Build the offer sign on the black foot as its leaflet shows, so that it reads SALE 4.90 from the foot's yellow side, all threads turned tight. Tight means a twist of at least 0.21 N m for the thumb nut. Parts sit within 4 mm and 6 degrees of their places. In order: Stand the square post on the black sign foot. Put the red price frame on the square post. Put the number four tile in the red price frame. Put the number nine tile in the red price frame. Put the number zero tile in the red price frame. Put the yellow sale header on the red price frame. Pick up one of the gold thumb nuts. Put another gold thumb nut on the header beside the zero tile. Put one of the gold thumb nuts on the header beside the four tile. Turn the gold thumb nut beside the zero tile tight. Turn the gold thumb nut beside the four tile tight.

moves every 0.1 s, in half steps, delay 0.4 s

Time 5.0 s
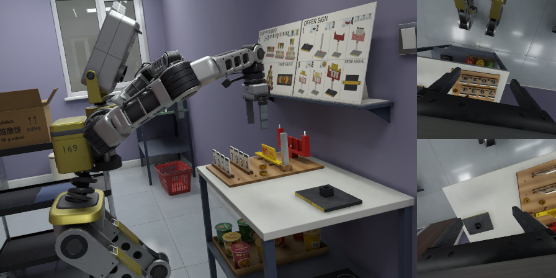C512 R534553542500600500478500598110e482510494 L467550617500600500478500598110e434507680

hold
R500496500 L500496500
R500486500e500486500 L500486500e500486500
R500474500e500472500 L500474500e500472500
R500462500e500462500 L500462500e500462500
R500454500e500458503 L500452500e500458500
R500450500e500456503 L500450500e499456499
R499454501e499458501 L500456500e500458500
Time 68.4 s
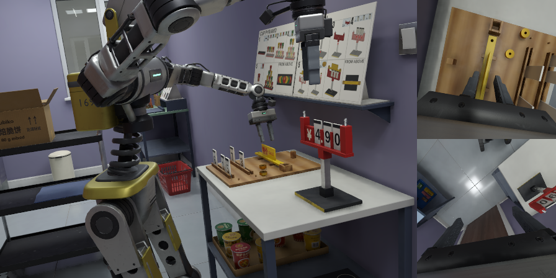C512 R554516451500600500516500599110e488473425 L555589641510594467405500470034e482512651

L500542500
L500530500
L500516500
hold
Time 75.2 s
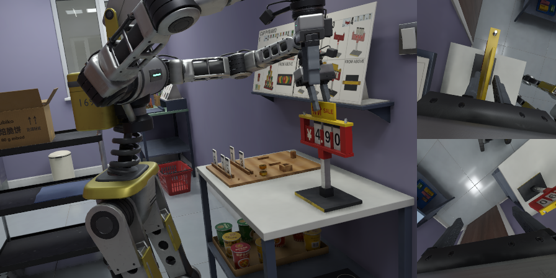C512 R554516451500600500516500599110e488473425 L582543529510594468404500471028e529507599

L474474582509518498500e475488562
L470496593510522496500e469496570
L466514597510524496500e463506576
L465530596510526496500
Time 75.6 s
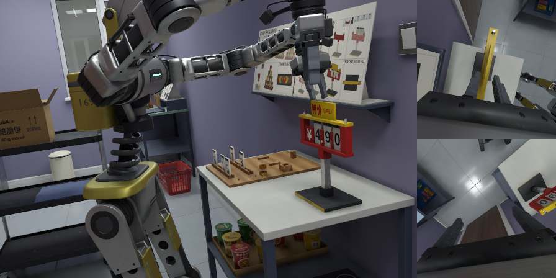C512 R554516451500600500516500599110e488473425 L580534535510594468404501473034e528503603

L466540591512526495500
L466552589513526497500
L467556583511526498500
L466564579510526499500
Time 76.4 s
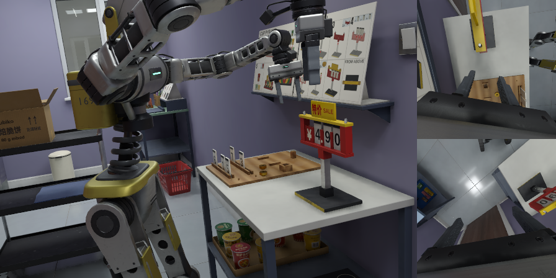C512 R554516451500600500516500599110e488472425 L566543574506598479401508509050e511507632

L468578563510528499500
L471582561510528499500
L471584558510526499500
L471586555508526501500
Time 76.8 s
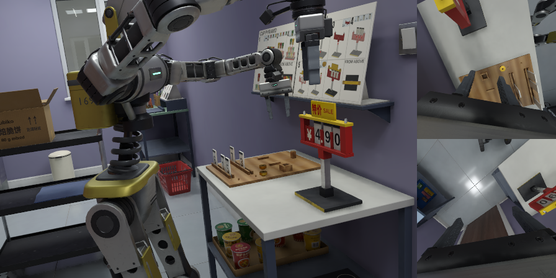C512 R554516451500600500516500599110e488472425 L559558590504599486405508529050e500510641

L470586553510526502500
L473588551510526502500
L476586545508524501500
L480572534506516500500
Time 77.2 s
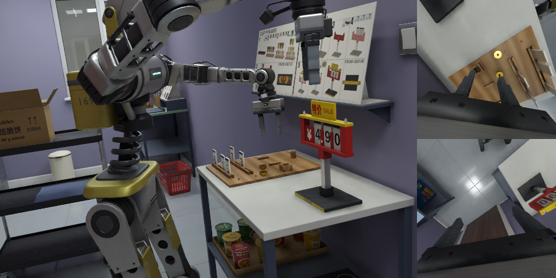C512 R554516451500600500516500599110e488472425 L552576603502600492413506549050e491513647

L487550522503508500500
L495526510
L499508501
hold
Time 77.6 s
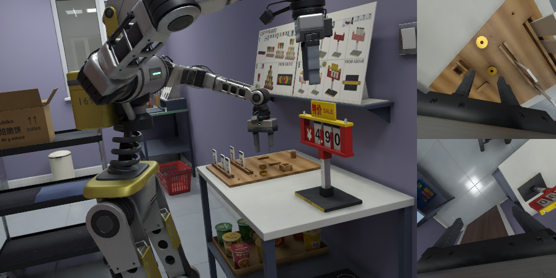C512 R554516451500600500516500599110e488472425 L547593613500600498423501563050e487515648

hold
L500514500
L500528500
L500534500
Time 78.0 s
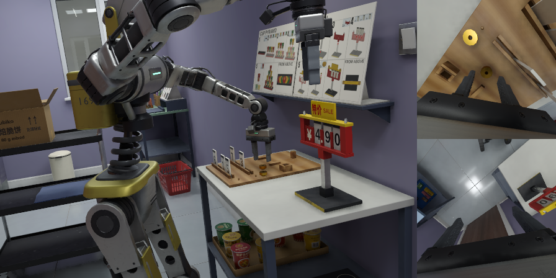C512 R554516451500600500516500599110e488472425 L544603617500600500426500568050e487517648

L500530500
L500520500
L500512500
hold
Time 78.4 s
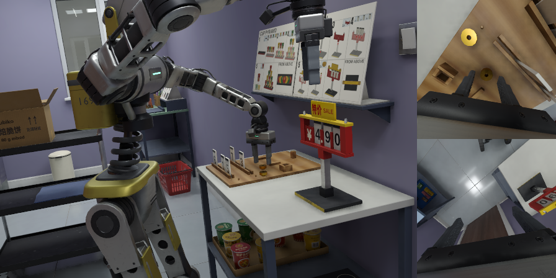C512 R554516451500600500516500599110e488472425 L544607617500600500426500568050e488518647

L500502500
L500500500500500500460
L500500500500500500460
L500500500500500500460
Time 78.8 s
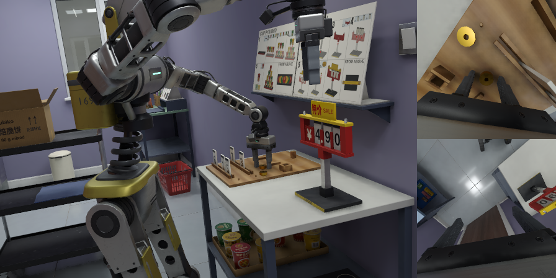C512 R554516451500600500516500599110e488472425 L544611617500600500426500568050e489520646

L500500500500500500490
L500500500500500500490
L500500500500500500490
hold
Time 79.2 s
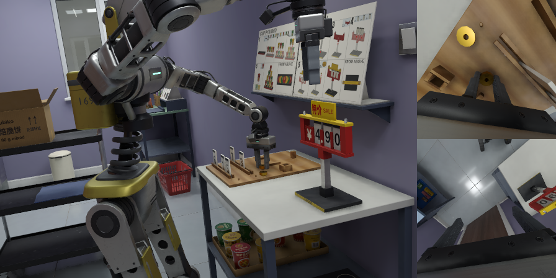C512 R554516451500600500516500599110e488472425 L544611617500600500426500568029e489520646

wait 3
L501472499
L503444495
L508418482
L513404467
L523406450
L531414438
L537420433
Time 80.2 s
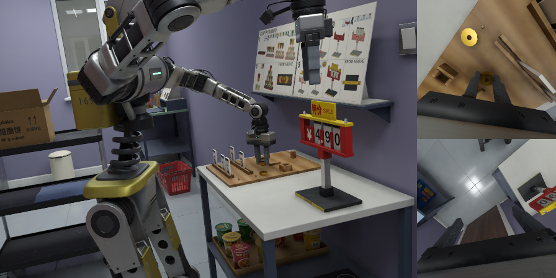C512 R554516451500600500516500599110e488472425 L545605617500600500426500568029e488518647

L536422436
L528432451e540492475
L519448467e529486482
L509472484
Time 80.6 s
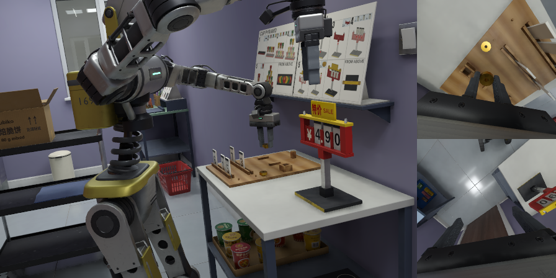C512 R554516451500600500516500599110e488472425 L548587608500600500426500568029e491515646

L504492496
hold
hold
B500500501
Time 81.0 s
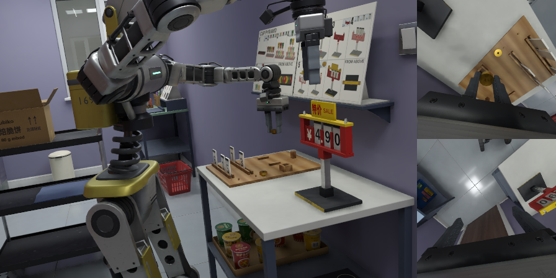C512 R554516451500600500516500599110e488472425 L556570596500600500426500568029e500514641

B500500509
B500500524
L499500501 B500500541
R501500504 L498500504 B500500555
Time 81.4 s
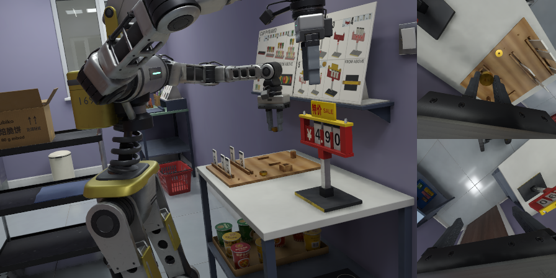C512 R554516451500600500516500599110e488472425 L556569595500600500426500568029e500514641

B500500563
B500500565
R500500500 B500500562
B500500555
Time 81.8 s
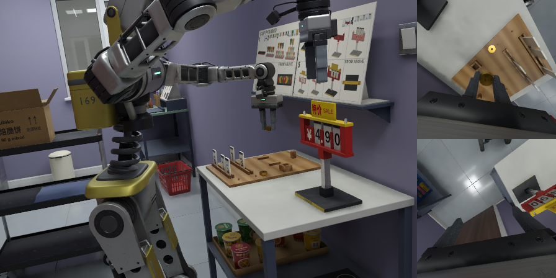C512 R560516462500600500507500600110e495472428 L550569606500600500421500561029e493514645

B500500543
B500500527
R500500497 L500500497 B500500511
R500500494 L502500496
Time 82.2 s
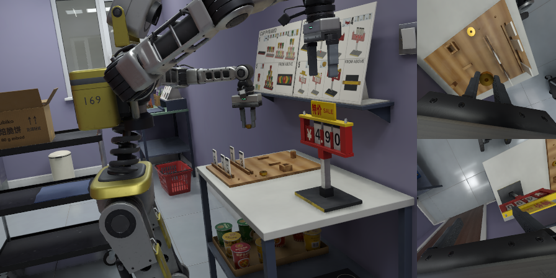C512 R571516488500600500487500599110e513472442 L533569626500600500410500544029e469514654

hold
hold
hold
R492518518501498499460
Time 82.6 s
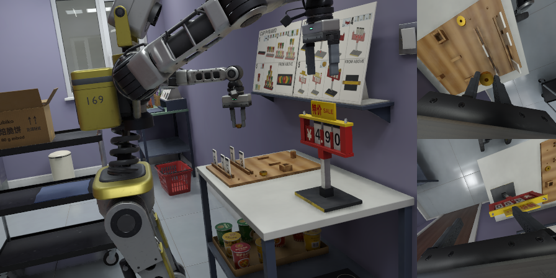C512 R573516498500600500480500598110e520472450 L525569633500600500407500538029e457514656

R482538534503494497460
R473558551506486495460
R468570563509478489480
R465576569512474487500
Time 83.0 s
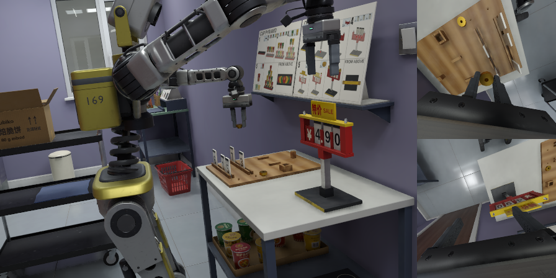C512 R573516497500600500481500598110e520472449 L526569632500600500408500538029e458514656

R463574570514474485500
R462574571512474484500e510520505
R463574573511476485500e514518519
R463572573509478486500e518520527
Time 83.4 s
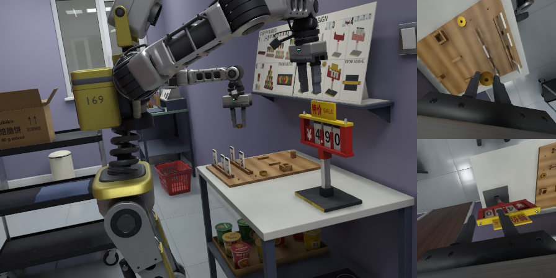C512 R567529509506600505468497595050e521476448 L526569632500600500408500538029e458514656

R463572573508480488500
R462570574506482489500
R463570576506484489500
R463568576506486489500
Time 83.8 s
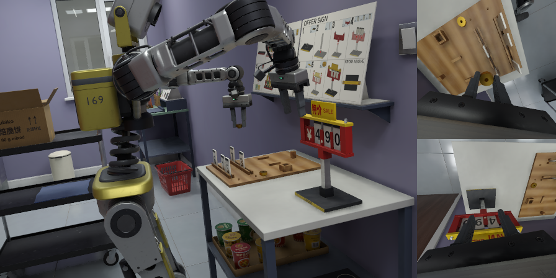C512 R559546525515598516450494587050e524481449 L526569632500600500408500538029e458514656

R463568576505488490500
R464568577503488492500
R467568577503490492500
R468566579503492492500e505540584
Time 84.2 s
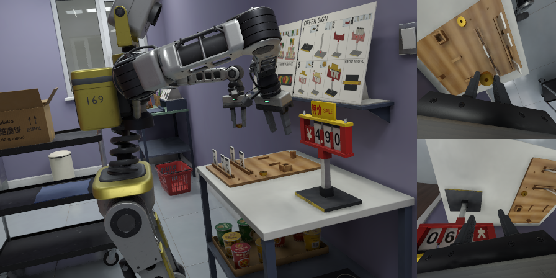C512 R551559539520595522440495580050e529486459 L526569632500600500408500538029e458514656

R470566580503492492500e498540588
R470566580502492493500e492550585
R473566581503492495500e485556583 Le500502500
R480564582503494495500
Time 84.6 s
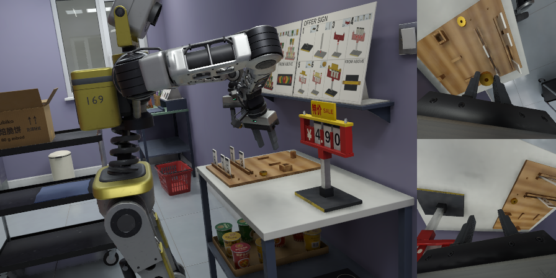C512 R543577558525593527432497574050e532495476 L526569632500600500408500538029e458514656

R485564580502496496500
R496552565500496497500
R506540543500498497500
R507522520
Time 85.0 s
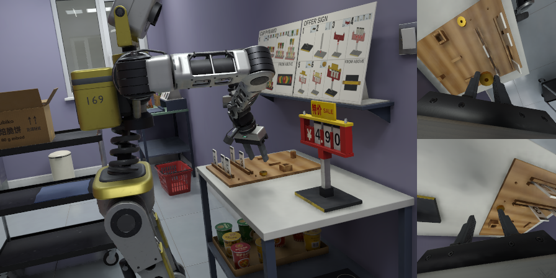C512 R536591576527591530428499569050e531505495 L526569632500600500408500538029e458514656

hold
hold
hold
hold
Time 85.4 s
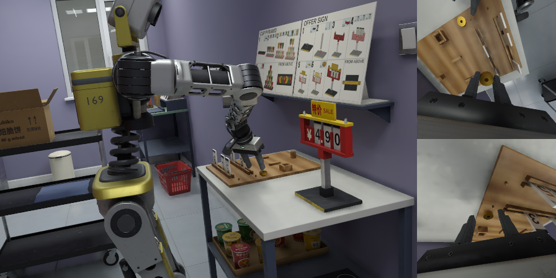C512 R535602589528591531427500568050e524516509 L526569632500600500408500538029e458514656

R503500500
hold
R501500499
hold
hold
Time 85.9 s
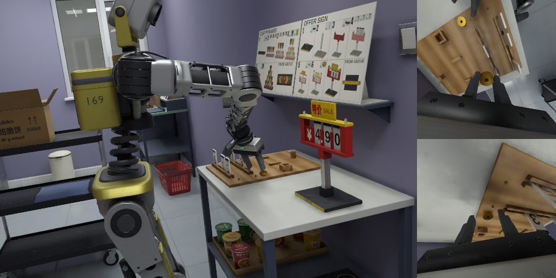C512 R535602589529591531427500568050e524517509 L526569632500600500408500538029e458514656

hold
R512514513
R523528525e480538520
R524532530e475550517
R524530524
R516522518
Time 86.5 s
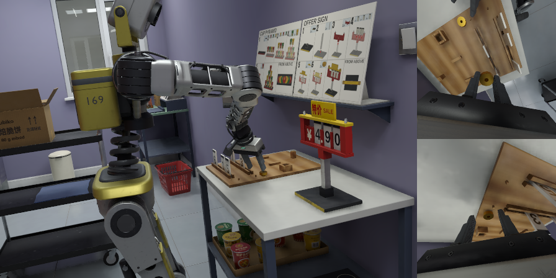C512 R536602589529591531427500568050e524517509 L526569632500600500408500538029e458514656

R509512510
hold
hold
R500500500
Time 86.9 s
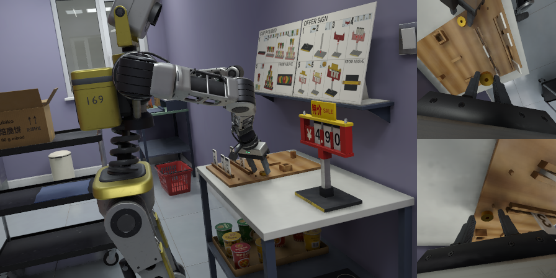C512 R541608595528591531427500568050e519525514 L526569632500600500408500538029e458514656

R500500500500500500460
R500500500500500500460
R500500500500500500465
hold
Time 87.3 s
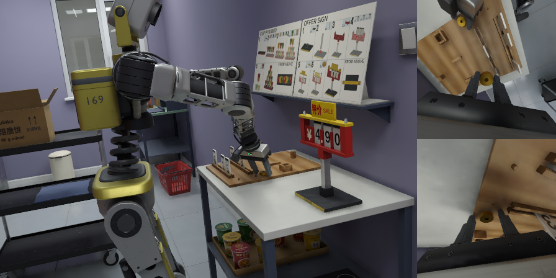C512 R542610596529591531427500568050e517527515 L526569632500600500408500538029e458514656

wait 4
R499500501
hold
hold
hold
R498476494 L512488481500498500500
R497450484 L525476459500494500500
R499430466500502500500 L536458441500486500500
